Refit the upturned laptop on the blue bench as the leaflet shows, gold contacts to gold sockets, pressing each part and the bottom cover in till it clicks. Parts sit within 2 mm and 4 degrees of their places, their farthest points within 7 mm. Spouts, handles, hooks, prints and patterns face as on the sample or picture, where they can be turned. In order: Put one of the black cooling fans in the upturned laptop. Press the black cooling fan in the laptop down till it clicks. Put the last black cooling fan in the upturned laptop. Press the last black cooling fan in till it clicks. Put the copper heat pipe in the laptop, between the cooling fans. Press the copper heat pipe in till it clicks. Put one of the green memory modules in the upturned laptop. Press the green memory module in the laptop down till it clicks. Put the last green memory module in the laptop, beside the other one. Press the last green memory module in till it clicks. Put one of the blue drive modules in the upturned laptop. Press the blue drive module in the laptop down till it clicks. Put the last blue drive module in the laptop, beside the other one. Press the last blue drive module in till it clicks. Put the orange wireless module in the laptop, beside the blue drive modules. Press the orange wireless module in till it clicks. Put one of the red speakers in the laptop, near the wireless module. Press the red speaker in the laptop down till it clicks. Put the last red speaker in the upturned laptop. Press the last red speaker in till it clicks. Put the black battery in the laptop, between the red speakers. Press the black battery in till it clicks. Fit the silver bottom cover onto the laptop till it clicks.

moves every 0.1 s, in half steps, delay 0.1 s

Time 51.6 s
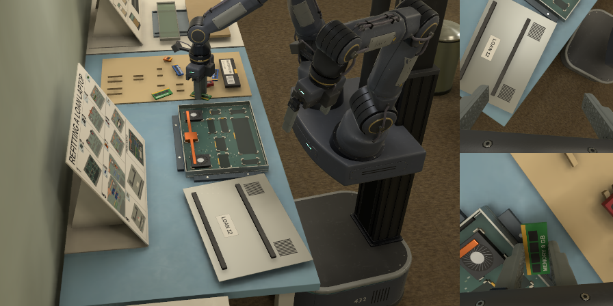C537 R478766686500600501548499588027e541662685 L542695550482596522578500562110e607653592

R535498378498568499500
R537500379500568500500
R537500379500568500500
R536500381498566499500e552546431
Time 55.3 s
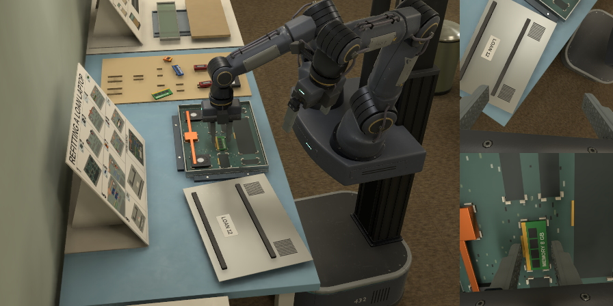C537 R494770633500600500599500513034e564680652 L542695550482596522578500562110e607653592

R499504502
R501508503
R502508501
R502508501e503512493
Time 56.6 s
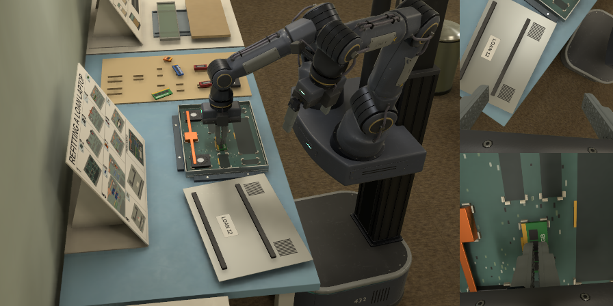C537 R494771633500600500599500513005e563682650 L542695550482596522578500562110e607653592

R501530503
R503532503
hold
hold
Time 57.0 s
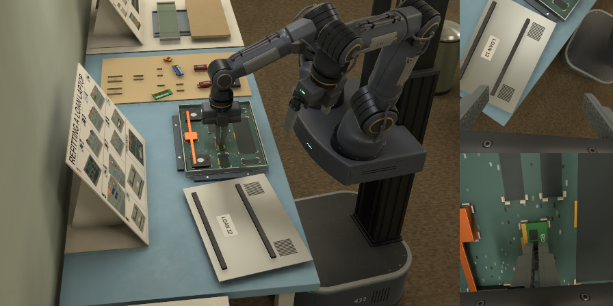C537 R494772632499600499599501513005e563682650 L543695550482596522578500562110e607653592

hold
R500504504
R495480513503500499540
R472462547502496501540
R447458580503492503540
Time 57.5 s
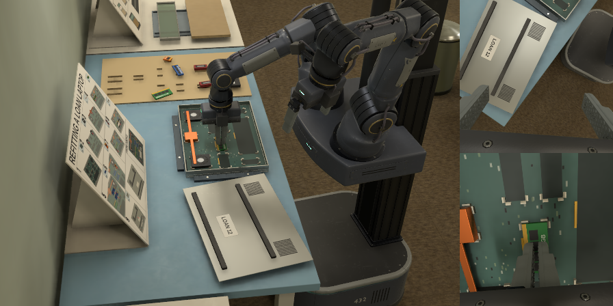C537 R493771633500600501599500513005e563682651 L542696550482596522578500562110e607653592

R434474602506486502540
R427488608507480503540e442488526
R426494610509476504540e440496525
R425494612511474505540e437498528
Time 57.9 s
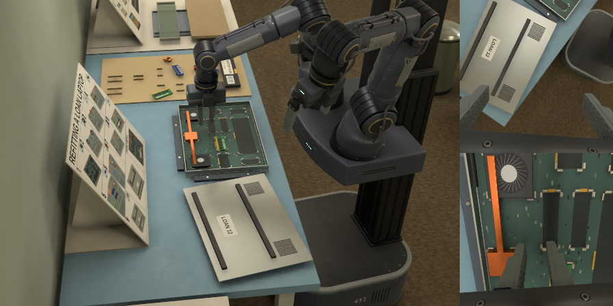C537 R480765652498600504597501522030e553677657 L542695550482596522578500562110e607653592

R426494610511476505532e435498531
R427494608510476502500e433500535
R426496610510476502500e430504538
R426496610510476502500e433508542
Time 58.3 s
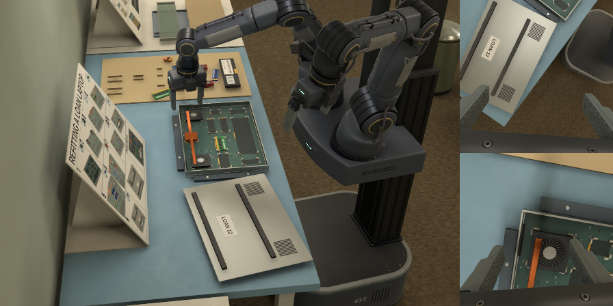C537 R464764674495599510592501540076e540676664 L542695550482596522578500562110e607653592

R431496604510476502500
R438496591510480502500
R451494571508486501500
R467496549
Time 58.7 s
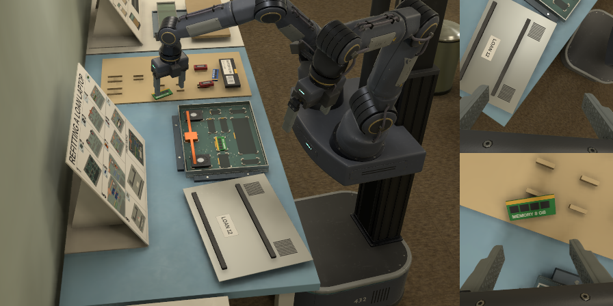C537 R450763696492598516584498554076e527678673 L542695550482596522578500562110e607653592

R485498526502498501500
hold
hold
hold
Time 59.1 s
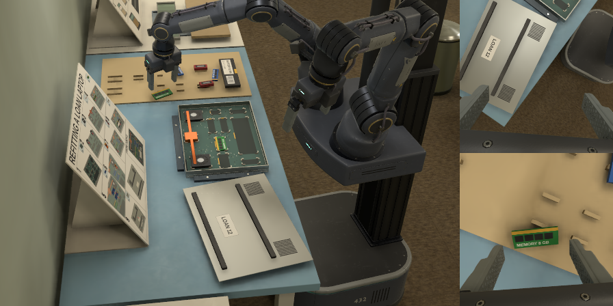C537 R445763702491598518582497557076e522679676 L542695550482596522578500562110e607653592

hold
hold
R502500501
R503500499
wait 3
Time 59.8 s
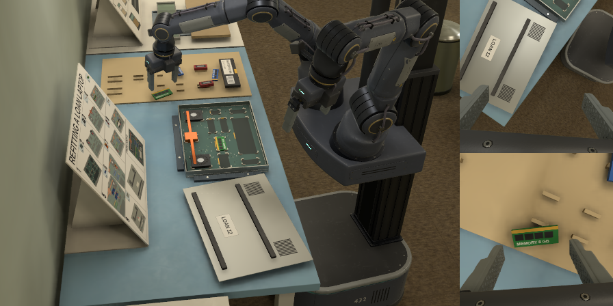C537 R445763702491598518582497557076e523679676 L542695550482596522578500562110e607653592

R500512506502498505500
R497526507504496510500
R496532509506498511500
R496530509507498509500
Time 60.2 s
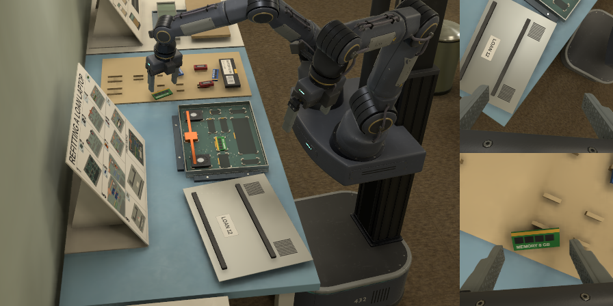C537 R445766703488597520581499558076e523679675 L542695550482596522578500562110e607653592

R496528509
R497524507
R500516506
R500508504
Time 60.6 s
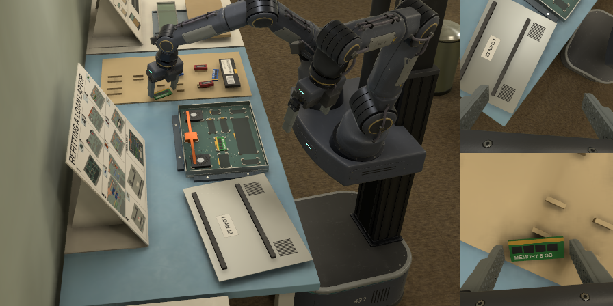C537 R444772704483596523581500559076e522682673 L542695550482596522578500562110e607653592

hold
hold
R500498500499500502460
R502498501499500502460
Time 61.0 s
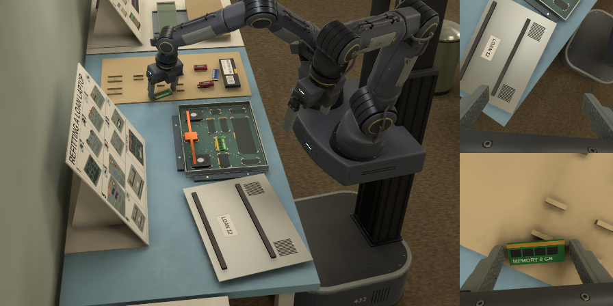C537 R444773704483596523581500559076e522682673 L542695550482596522578500562110e607653592

R502500501500500500460
R501500503500500500460
R499500502500500500490
R499500502500500500490
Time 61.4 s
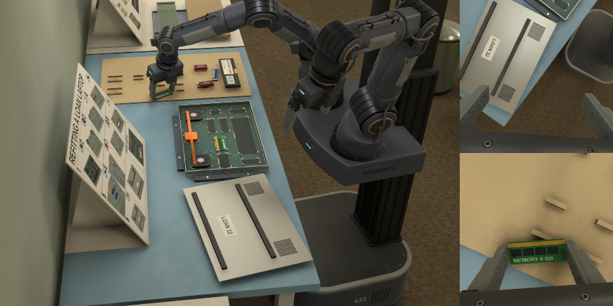C537 R444773704483596522581501559065e522682673 L542695550482596522578500562110e607653592

R501500503500500500490
hold
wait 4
R508480492
R516460476
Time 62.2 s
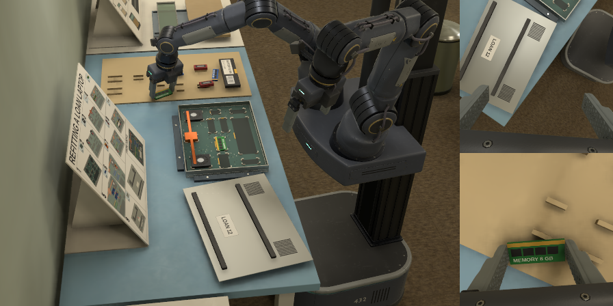C537 R444773704483596523581501559065e522682673 L542695550482596522578500562110e607653592

R533458447499494497500e546482473
R548472420500486496500
R557486400499476491500
R560494393497468486500
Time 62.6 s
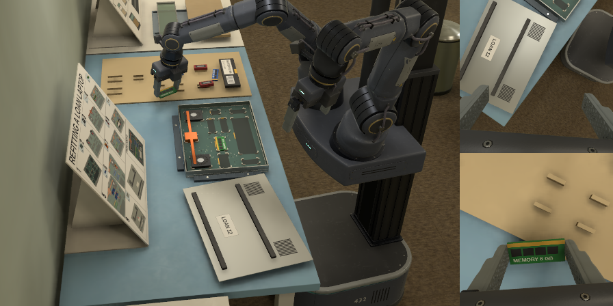C537 R450766694483596522578500562065e530678669 L542695550482596522578500562110e607653592

R561498395497464486500
R562500393495460485500
R562500393495460485500e538492486
R562500393495458487500e534496486
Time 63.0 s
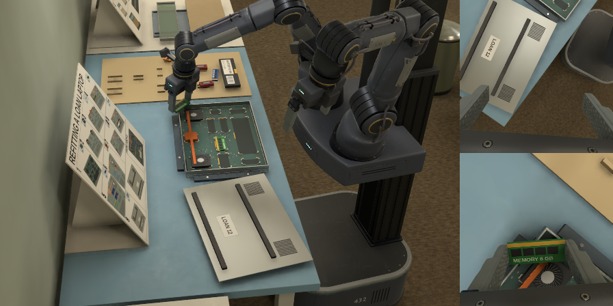C537 R462765672488598516560494580065e540675665 L542695550482596522578500562110e607653592

R562500393495458487500e531496487
R562498393492458488500e526498489
R559498395492460488500
R562500393491458490500
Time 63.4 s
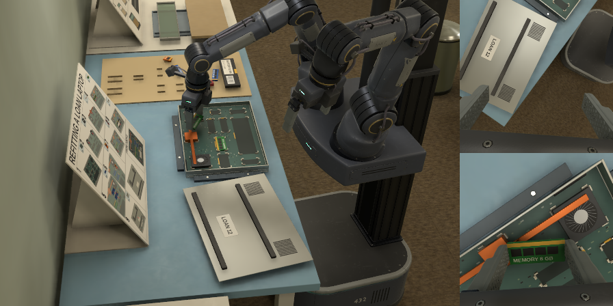C537 R475765649493599510533493594065e547674662 L542695550482596522578500562110e607653592

R559498395491460490500
R561498395490460492500
R557502400492464492500
R550506415493472495500e512520477
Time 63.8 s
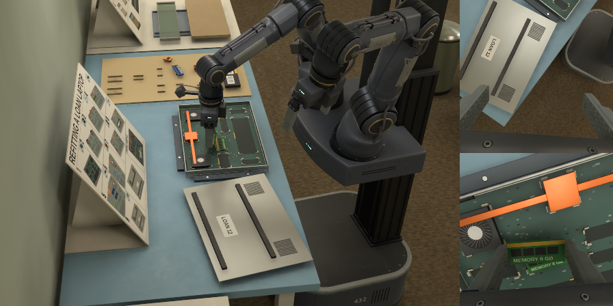C537 R489765624499600502499498600065e551676659 L542695550482596522578500562110e607653592

R536512439495482496500
R524514462496490498500
R509510484498496499500
R504504495
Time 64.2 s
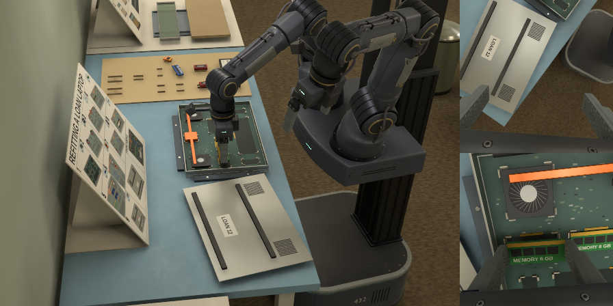C537 R495768612501600500488500599065e553679656 L542695550482596522578500562110e607654592

hold
hold
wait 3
R500496504
hold
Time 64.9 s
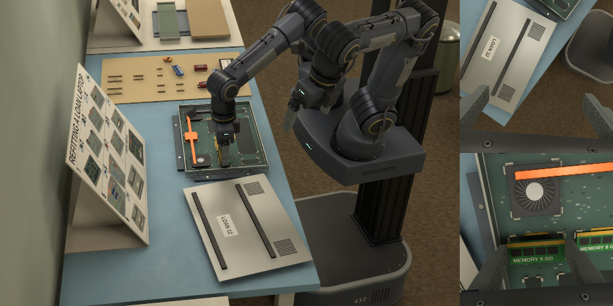C537 R496768611501600500488500599065e552679655 L542695550482596522578500562110e607654592

hold
hold
R501506503
R501514503499500497500
R501516503
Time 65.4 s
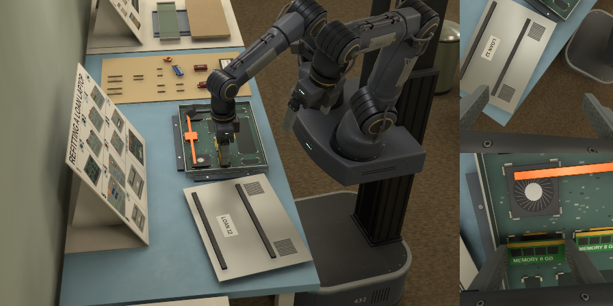C537 R495769612501600500488500599065e552679656 L542695550482596522578500562110e607654592

R499510502
R501506503
R501504503500500500510
R501500503500500500507
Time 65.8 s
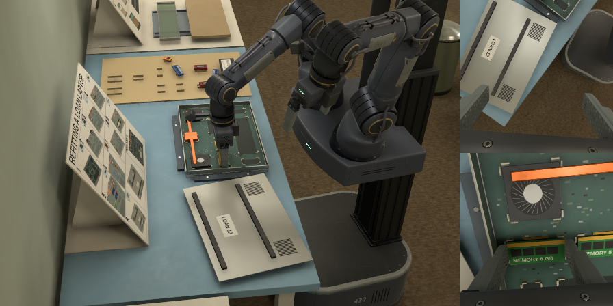C537 R495771612502600499488501599065e551680655 L542695550482596522578500562110e607654592

hold
hold
hold
R502494501
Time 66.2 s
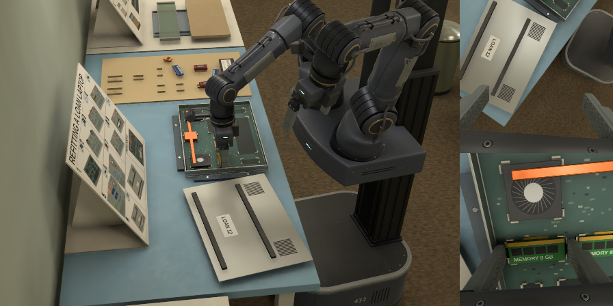C537 R495772612502600500488501599072e551680655 L542695550482596522578500562110e607654592

R502488501
R503486503499500502500
R503488503501500503471
R505492504501500503500
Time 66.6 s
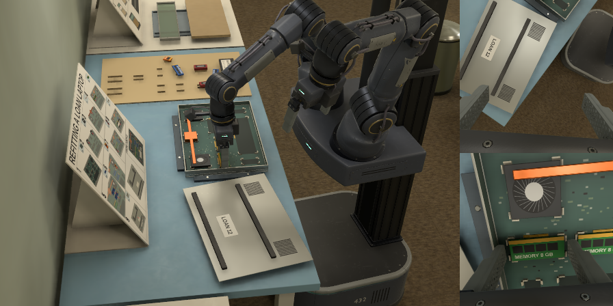C537 R495770612502600499488501599072e552679656 L542695550482596522578500562110e607654592

R504498502501500503500
R503502503
R501506503499500502500
R501508503
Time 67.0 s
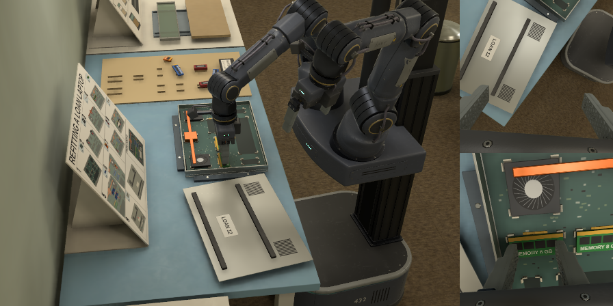C537 R496770612500600500488500599043e553679655 L542695550482596522578500562110e607654592

R502508501
R502506501
R501506503
hold
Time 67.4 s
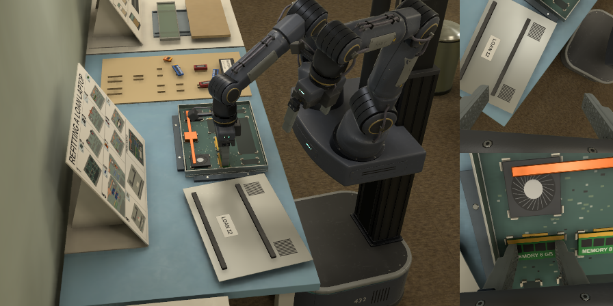C537 R496771612500600500488500599043e553679655 L542695550482596522578500562110e607654592

R501502503
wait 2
R501508503
R501514503
R501520503
R501526503
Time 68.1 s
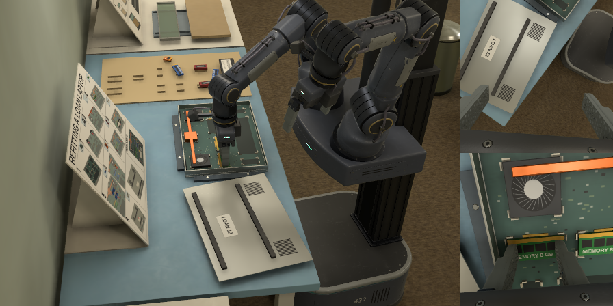C537 R496771612500600500488500599043e553680655 L542695550482596522578500562110e607653592

R501528503
R501530503
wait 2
R501534503
R500538504
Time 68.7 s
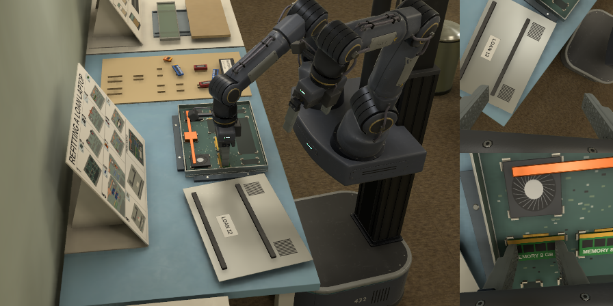C537 R496772612499600500488500599043e553680655 L543695550482596522578500562110e607653592

R501538503
R501540503
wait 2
R500512504
R500486511501500498488e505492504
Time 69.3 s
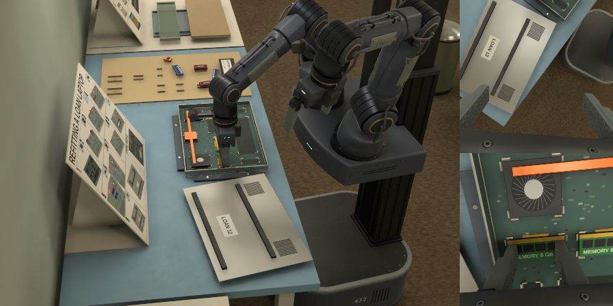C537 R496772612499600500488500599043e552680655 L543695550482596522578501562110e607653592

R487466547500502500500e505470524
R475454587497506501500e501450544
R467468616497516501500
R467486623499524502500
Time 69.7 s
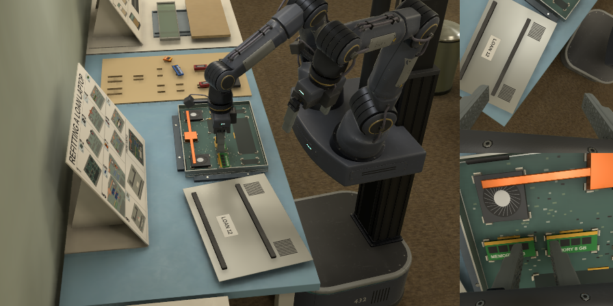C537 R492766624500600499491501600031e553674660 L542695550482596522578500562110e607654592

R464494624499534502500
R464494624499540502500
R462494627499544502500e485480537
R463496625499542502500e482484534
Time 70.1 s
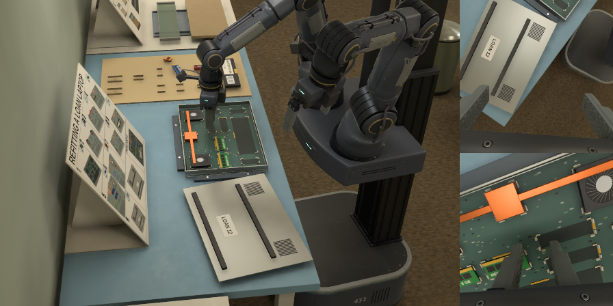C537 R485764649499600499516502599031e550666670 L542695550482596522578500562110e607653592

R462496627499542502500e477486536
R463496625499542502500e471488538
R464496624498542504500e469492537
R464494624497544503500e466494536
